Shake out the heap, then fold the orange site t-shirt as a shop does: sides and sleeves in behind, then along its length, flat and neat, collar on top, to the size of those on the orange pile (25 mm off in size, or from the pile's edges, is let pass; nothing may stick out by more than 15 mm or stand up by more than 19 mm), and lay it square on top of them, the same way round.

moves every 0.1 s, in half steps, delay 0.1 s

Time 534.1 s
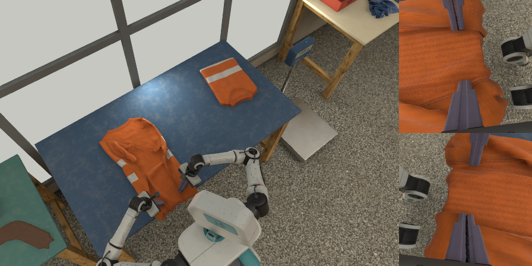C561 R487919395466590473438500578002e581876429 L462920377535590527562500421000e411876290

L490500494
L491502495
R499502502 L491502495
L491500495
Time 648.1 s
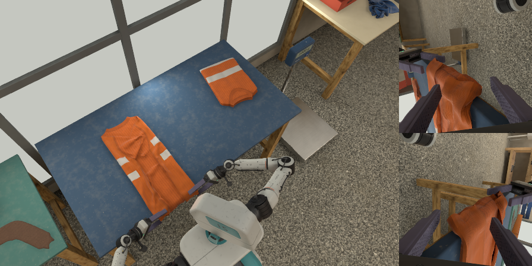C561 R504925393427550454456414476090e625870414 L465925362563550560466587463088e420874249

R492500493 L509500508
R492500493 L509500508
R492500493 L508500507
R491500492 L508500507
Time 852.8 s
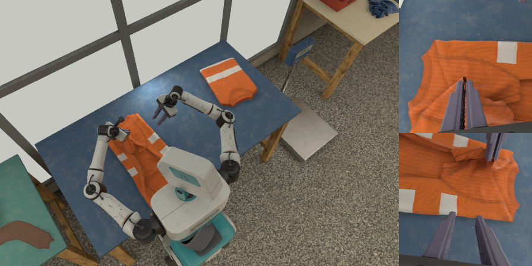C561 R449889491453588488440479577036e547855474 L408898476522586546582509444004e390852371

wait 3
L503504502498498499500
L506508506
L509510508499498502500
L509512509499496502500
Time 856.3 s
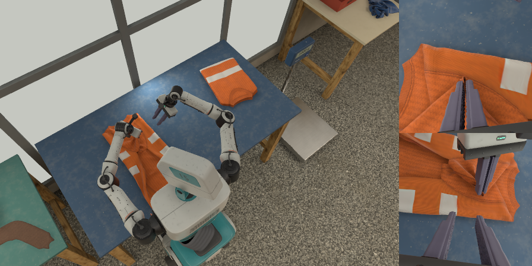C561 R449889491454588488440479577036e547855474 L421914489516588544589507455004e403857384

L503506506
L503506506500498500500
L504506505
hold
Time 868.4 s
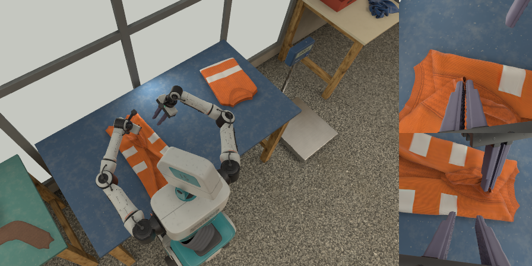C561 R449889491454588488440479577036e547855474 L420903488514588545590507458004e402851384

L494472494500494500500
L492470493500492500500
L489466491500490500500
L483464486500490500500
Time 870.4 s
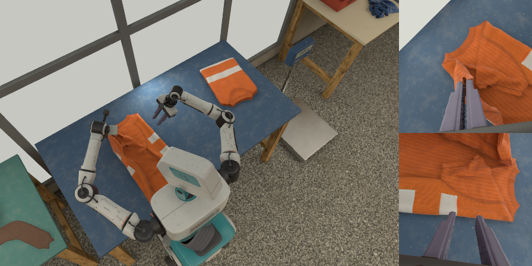C561 R449889491454588488440479577036e547855474 L388875462494590542600506501004e385837362

L460498469497490501500
L462502470497490501500
L464508471497492501500
L463514472497494501500
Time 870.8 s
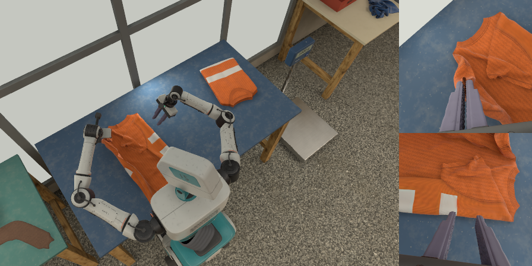C561 R449889491454588488440479577036e547855474 L379876456491591540599507508004e382837357

L463518472498494499500
L465522473498494499500
L466524474497494501500
L468526475497494501500
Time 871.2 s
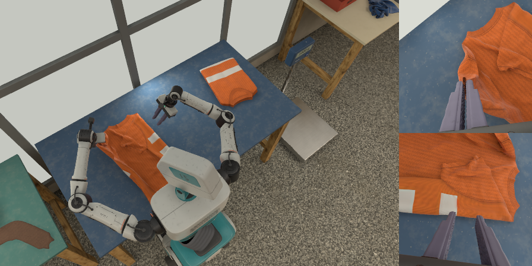C561 R449889491454588488440479577036e547855474 L371880449489592538599507513004e380840351

L472526477498494499500
L473526478498494499500
L478522483
L481520485500496500500
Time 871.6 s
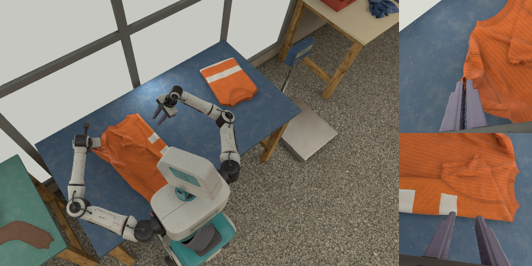C561 R449889491454588488440479577036e547855474 L365886445488592536598507517004e378842347

L483520486
L484520488
L485520489
L485520489500498500500
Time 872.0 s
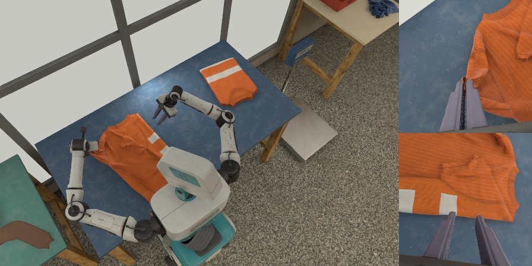C561 R449889491454588488440479577036e547855474 L361890442487592536598507518004e377844344

L485518489
L487518490
L491518492500498500500
L492518493
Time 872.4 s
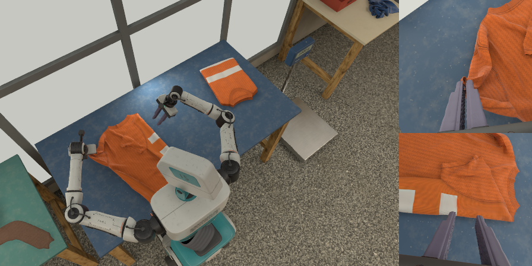C561 R449889491454588488440479577036e547855474 L358894440487592536598506519004e377846342

L492516493
L492516493
L494514494500498500500
L495514497
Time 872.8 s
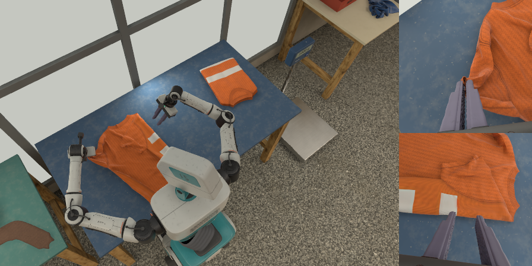C561 R449889491454588488440479577036e547855474 L357898438487592536598506520004e376848341

L497514498
L497512496
L499506497
hold
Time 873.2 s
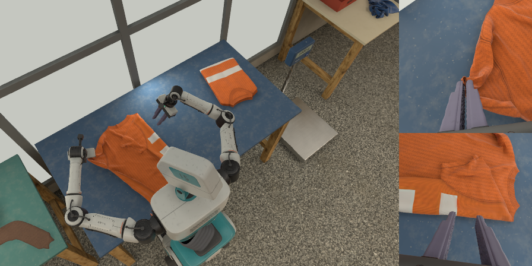C561 R449889491454588488440479577036e547855474 L356900438487592536598506520004e376849340

hold
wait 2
L493506496497494501500
L486514492497490501500
L483520490498488499500
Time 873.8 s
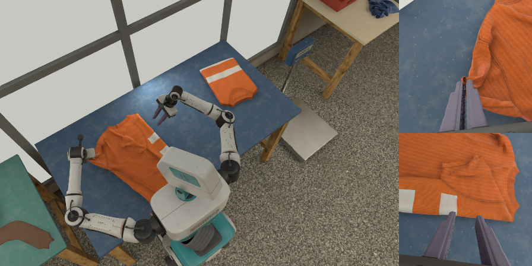C561 R449889491454588488440479577036e547855474 L355901437485593534597507523004e376849340

L482522487498486499500
L482524487497484501500
L481528489497482501500
L481528489496482500500
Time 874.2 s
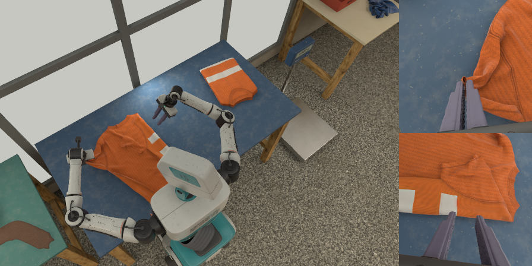C561 R449889491454588488440479577036e547855474 L351906435482593531594507534004e376851340

L484528488497482498500
L487526490498480499500
L489526491498480499500
L491524492497480501500
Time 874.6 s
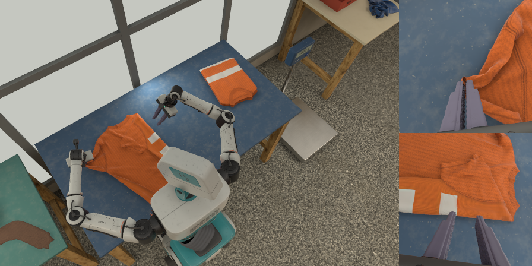C561 R449889491454588488440479577036e547855474 L348912432479594526588507547004e377852341

L492524493497482501500
L493520496498486499500
L495514497498488499500
L498508499
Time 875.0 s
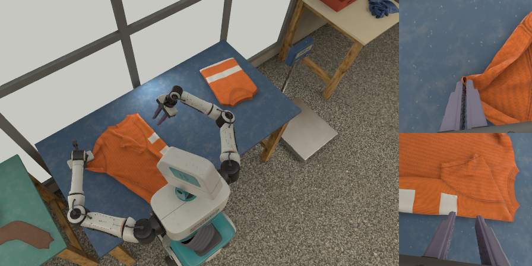C561 R449889491454588488440479577036e547855474 L346917431476595522582507557004e377854343

hold
hold
hold
L502492501500502500500
L503486502500504500500
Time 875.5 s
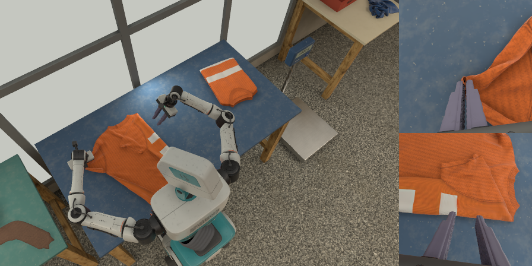C561 R449889491454588488440479577036e547855474 L346918431476595521581508558004e377854343

L505482503500506500500
L505482503500506500500
L507480504502506501500
L509480505502508501500e498488499
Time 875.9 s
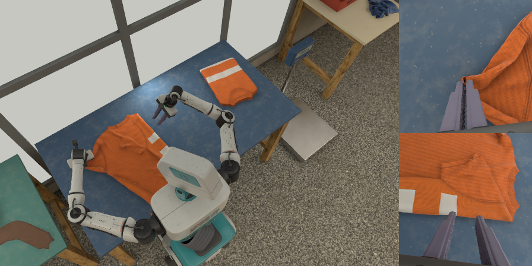C561 R449889491454588488440479577036e547855474 L347914432477595522583508555004e377852343

Re498506499 L509478508501508498500e500484500
L509478508501508498500
L511476509500508500500
L513476510502508501500
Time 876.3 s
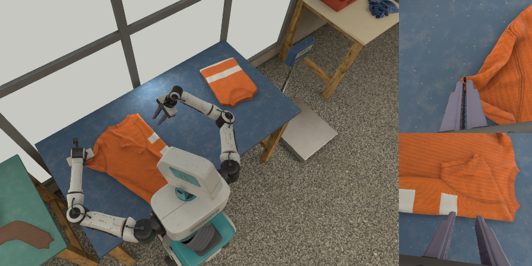C561 R449889491454588488440479577036e546856474 L349909433478595524586507550004e377850343

L516474512502510501500
L515474511500510500500
L516474512500510500500
L518474513502510501500
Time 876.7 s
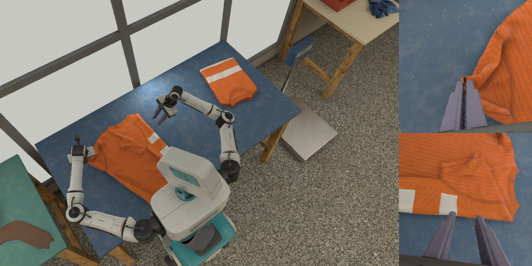C561 R449889491454588488440479577036e546856474 L352903435480594526590507543004e377848344

L520472513503510499500
L520472513503510499500
L523472515502512501500
L526468519502514501500
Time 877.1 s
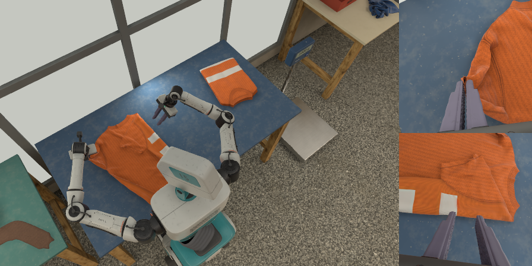C561 R449889491454588488440479577036e546856474 L357897438482594530593506536004e377845345

L528464523503514499500
L532464525503514499500
L535464524503514502500
L538464526503516502500
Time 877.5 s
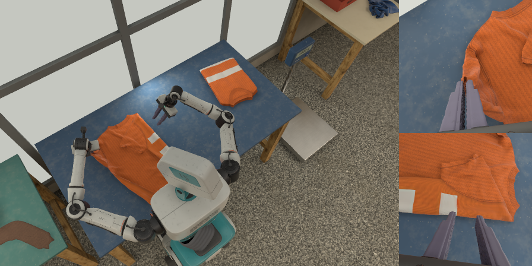C561 R449889491454588488440479577036e546856474 L364890443485593533596506526004e378843348

L539466529504516500500
L540470531503516499500
L540474531503516499500
L541480530503514502500
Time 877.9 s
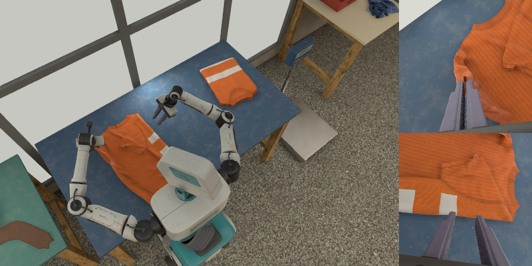C561 R449889491454588488440479577036e546856474 L372883450489592537599506514004e380840353

L539490529504514500500
L539496529504516500500
L539502529504516500500
L541504530504514500500
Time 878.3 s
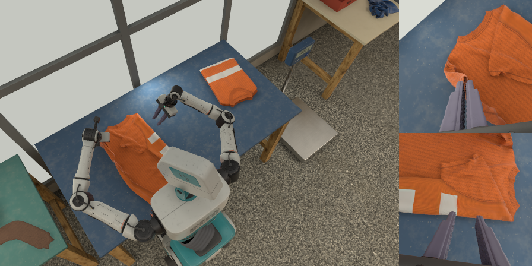C561 R449889491454588488440479577036e546856474 L381880456493591541600507503004e382840357

L541504530503514499500
L538506530503514499500
L538508530504514500500
L538508530504514500500
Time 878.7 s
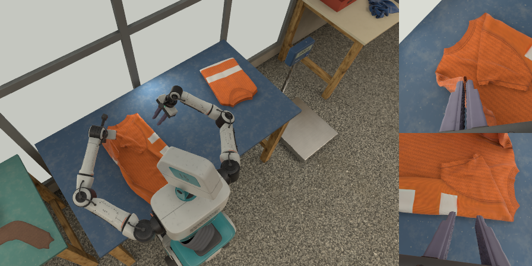C561 R449889491454588488440479577036e546856474 L390882463497590544600506493004e384841362

L537508528504516500500
L535510527503514499500
L532512525503514499500
L530512524503514499500
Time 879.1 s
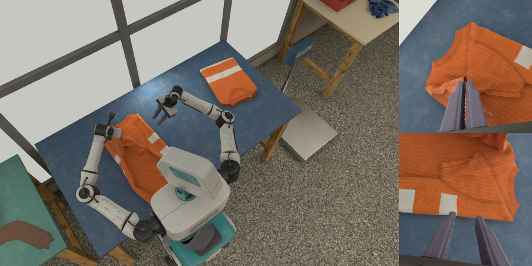C561 R449889491454588488440479577036e546856474 L398884469502589546598507482004e387843366

L528516523503512499500
L528520523503510499500
L525526521500510500500
L523528520500510500500
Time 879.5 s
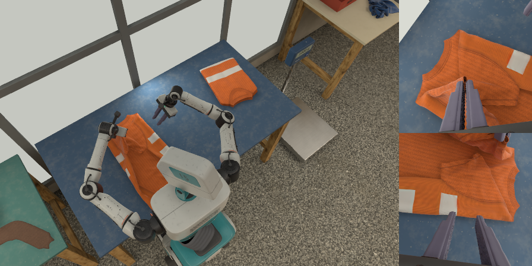C561 R449889491454588488440479577036e546856474 L404888474507588547596507473004e390845370

L524528518500510500500
L524530518500510500500
L522530517500510500500
L519530515500510500500
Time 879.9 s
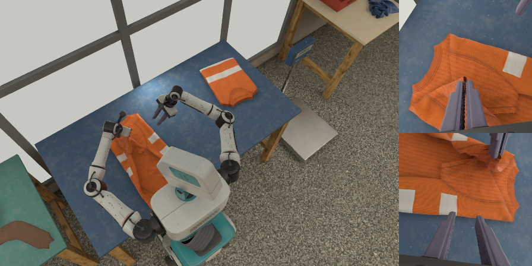C561 R449889491454588488440479577036e546856474 L409894478511588546594507466004e393849374

L515526513502508501500
L514524512502508501500
L515524511500508500500
L513522510
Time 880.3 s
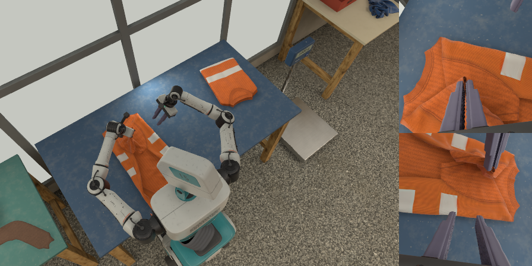C561 R449889491454588488440479577036e546856474 L413900481513588545591507460004e395852377

L511520509500502500500
L509518508500502500500
L509518509500504500500
L509518509
